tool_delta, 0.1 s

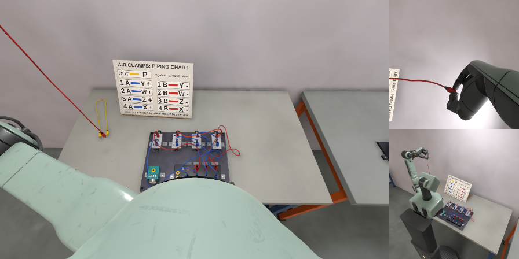R -399 67 420, 59 50 63, -60 -26 76, 1, tips 23 41 129, 25 67 131, 8 54 75, -14 52 67. Base. Head 0 56. Camera 811, 0 83 56, 100 0 0

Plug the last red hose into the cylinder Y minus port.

R500500500500500500499t500505498i501494496m500500500r500500500 B500500500
